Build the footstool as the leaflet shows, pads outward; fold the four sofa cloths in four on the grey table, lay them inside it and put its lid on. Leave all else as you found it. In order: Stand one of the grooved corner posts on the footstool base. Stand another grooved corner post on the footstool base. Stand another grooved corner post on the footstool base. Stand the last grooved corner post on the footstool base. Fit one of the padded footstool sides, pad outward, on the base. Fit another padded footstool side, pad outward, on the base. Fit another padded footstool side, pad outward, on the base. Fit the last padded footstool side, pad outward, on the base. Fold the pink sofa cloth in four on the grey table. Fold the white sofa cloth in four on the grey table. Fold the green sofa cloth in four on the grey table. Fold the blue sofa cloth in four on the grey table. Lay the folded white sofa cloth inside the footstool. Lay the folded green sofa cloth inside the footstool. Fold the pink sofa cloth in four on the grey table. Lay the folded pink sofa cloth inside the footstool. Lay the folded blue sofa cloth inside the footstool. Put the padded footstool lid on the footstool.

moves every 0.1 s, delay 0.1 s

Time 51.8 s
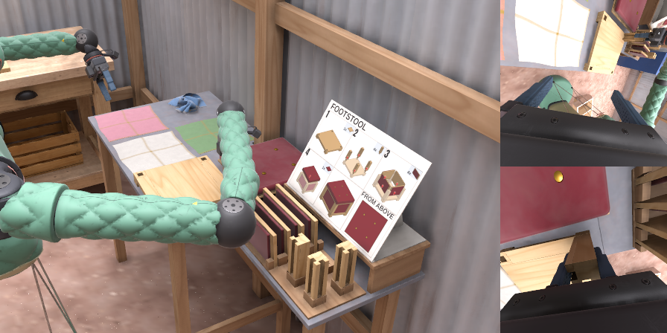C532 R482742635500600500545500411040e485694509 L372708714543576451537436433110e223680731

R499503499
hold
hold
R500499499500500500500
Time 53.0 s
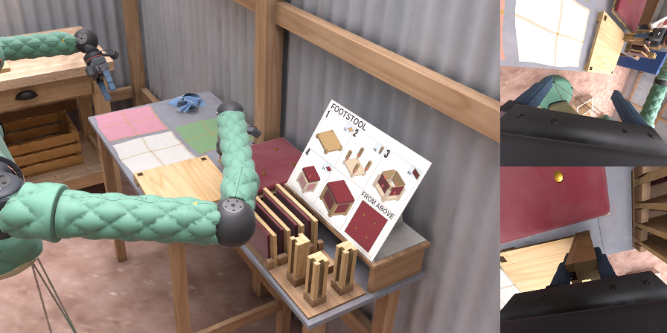C532 R482742635500600500545500411040e485694509 L372708714543576451537436433110e223680731

hold
R499499499500500500523
hold
hold
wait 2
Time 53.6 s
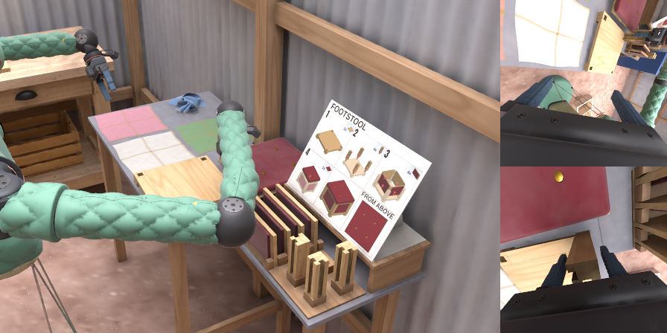C532 R482742636500600500545499411063e485694509 L372708714543576451537436433110e223680731

R500498498
hold
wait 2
R499497499
R499493498
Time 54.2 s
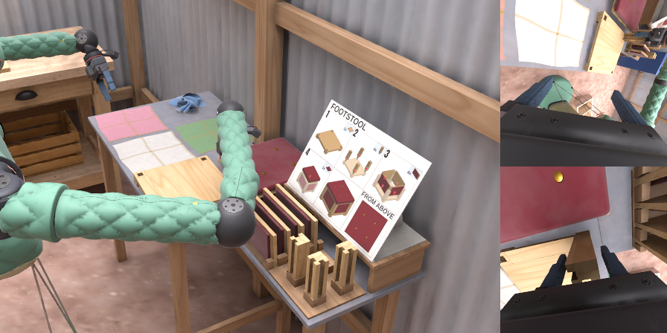C532 R482742635500600500545500411063e485694509 L372708714543576451537436433110e223680731

R500485498
R500478498501501500500
R500471498
R501466496
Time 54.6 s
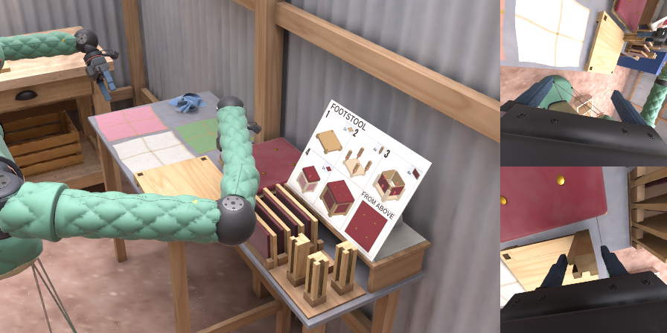C532 R482735635500600500545500411063e485691509 L372708714543576451537436433110e223680731

R507469489
R514476480e500489488
R521487469500500501500e500494477 Le506501503
R526495462e498499471
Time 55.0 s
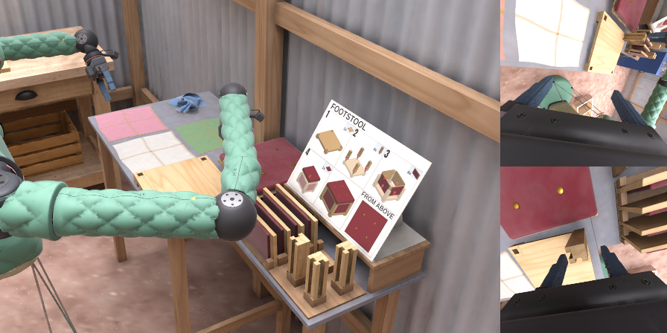C532 R487723630500600501545500411063e485685501 L372708714543576451537436433110e223679731

R529501459e497504469 Le506506504
R530497459500499500500e497499470
R529502458e496504469 Le506508504
R529496460e495500471
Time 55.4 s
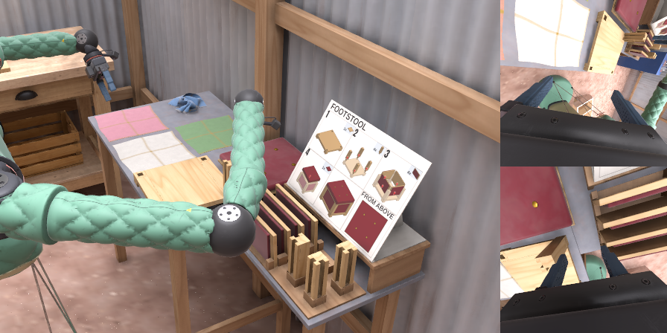C532 R499724612499600500545501411063e483686486 L372708714543576451537436433110e223682731

R528498459
R529501458
R530499459500499499500
R529499459
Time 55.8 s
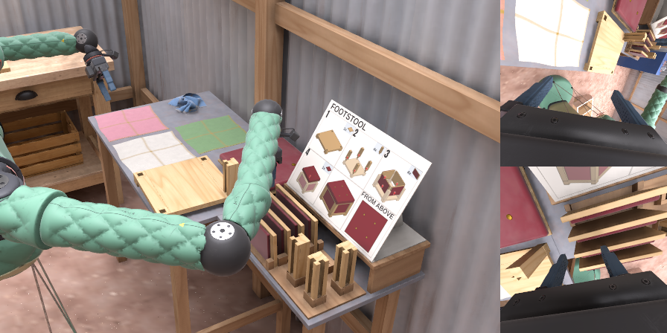C532 R512724595499600501546501411063e480686472 L372708714543576451537436433110e223680731

R529499459e493499477
R529499459500500500500e493499479
R529499458e493498480
R529500458
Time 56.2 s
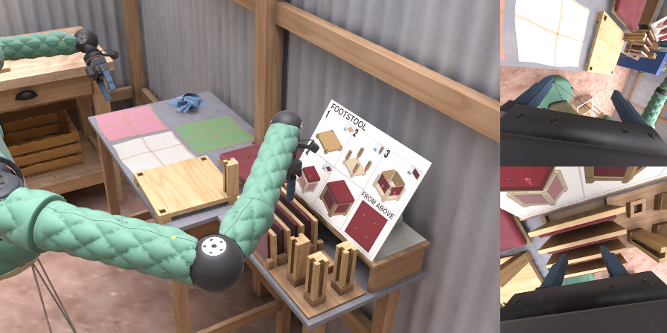C532 R525724578500600501546501411063e477686460 L372708714543576451537436433110e222680731

R530499458
R530499458500499500500
R530499458
R529499459e495500489
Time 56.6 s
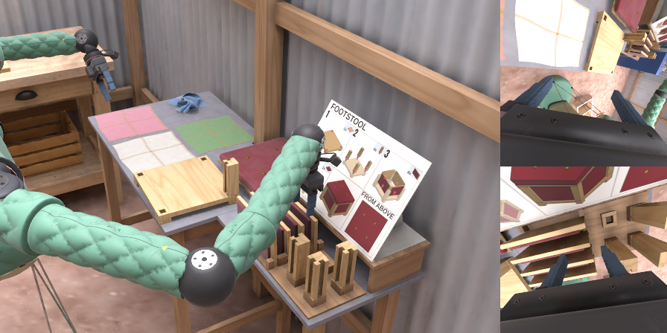C532 R537724561499600501547501412063e473686452 L372708714543576451537436433110e223680731

R528499459e496498491
R529499459e496499492
R529499459500499499500e498500495
R528501460e497500494
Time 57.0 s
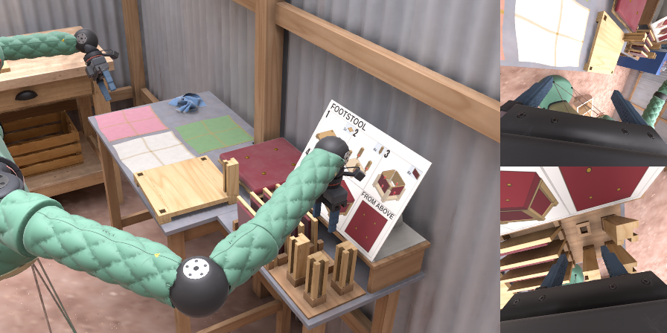C532 R550724544499600501547501412063e470685446 L372708714543576451537436433110e222680731

R524506466
R519513472500500500496
R511522484
R503529493499500499494
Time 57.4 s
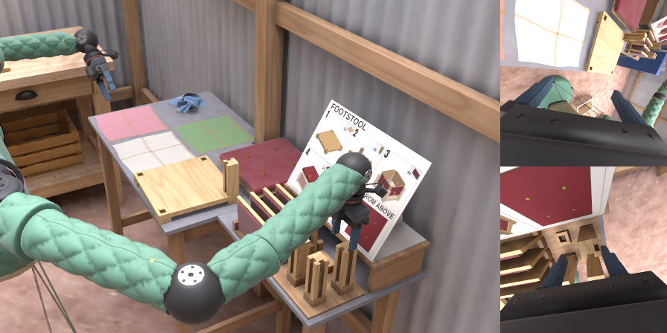C532 R560728530499600501548501412063e469687443 L372708714543576451537436433110e223681731

R500528498
R499523499
R499518500
R499511500
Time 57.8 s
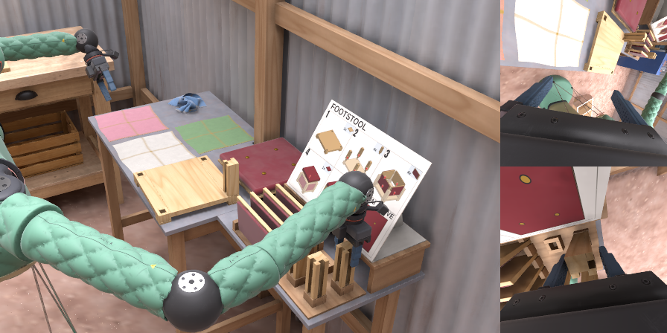C532 R560740530500600500548500412057e468691443 L372708714543576451537436433110e223681731

R499505500
hold
hold
hold
hold
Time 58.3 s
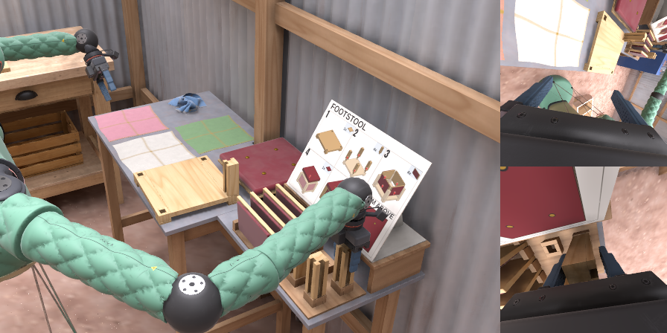C532 R560743530500600500548500412057e468691443 L372708714543576451537436433110e223681731

R500497500501500500494
R500496502
R500497501e504496507
Re504498507
hold
